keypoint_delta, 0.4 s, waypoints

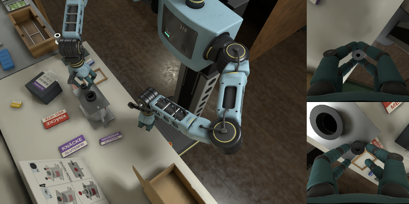R -281 829 585, 0 100 1, -98 0 18, 30, tips 19 -23 131, 19 23 131, -19 23 131, -19 -24 131. L 6 922 428, 0 100 0, 42 0 91, 0, tips 19 5 131, 19 -7 131, -19 -5 131, -19 8 131. Base. Camera 1839, 3 86 51, 100 -3 0

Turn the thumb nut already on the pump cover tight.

R500500500492500502509500499t500504500i500496500m500490500r500508500 L500500500500501500501501500t500496498i500507497m500505498r500495498 B500500500
